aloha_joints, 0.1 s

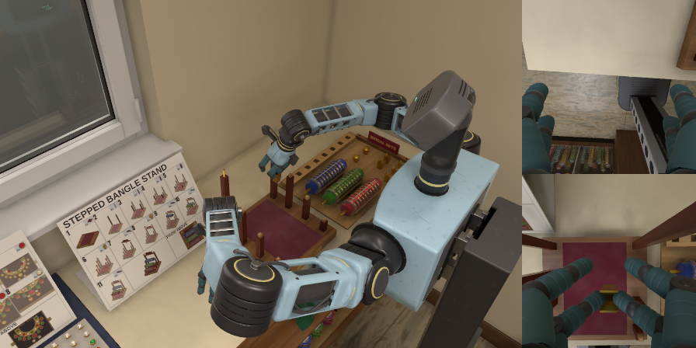R joints 79 31 -79 101 -119 90 -19, 536 -84 246, 37 -3 -93, -6 -100 0, 30, tips 19 -23 131, 19 23 131, -19 12 128, -19 -12 128. L joints -16 121 11 129 -71 66 -48, 368 300 256, 0 0 -100, 0 -100 0, 112, tips 19 66 131, 19 -66 131, -19 -66 131, -19 66 131. Torso joints 812. Base. Camera -126 751 1174, 48 -57 -66, -76 -65 0
[-0.287, 2.104, 0.192, 2.249, -1.234, 1.160, -0.834, 1.00, 0.019, 0.066, 0.131, 0.019, -0.066, 0.131, -0.019, -0.066, 0.131, -0.019, 0.066, 0.131, 1.378, 0.533, -1.375, 1.763, -2.082, 1.579, -0.330, 0.26, 0.019, -0.023, 0.131, 0.019, 0.023, 0.131, -0.019, 0.012, 0.128, -0.019, -0.012, 0.128, 0.812, 0.000, 0.000, 0.000]

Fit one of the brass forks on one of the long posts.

[-0.285, 2.102, 0.190, 2.249, -1.234, 1.160, -0.835, 1.00, 0.019, 0.066, 0.131, 0.019, -0.066, 0.131, -0.019, -0.066, 0.131, -0.019, 0.066, 0.131, 1.399, 0.300, -1.400, 1.595, -2.111, 1.592, -0.268, 0.27, 0.019, -0.023, 0.131, 0.019, 0.023, 0.131, -0.019, 0.002, 0.123, -0.019, -0.001, 0.124, 0.812, 0.000, 0.000, 0.000]
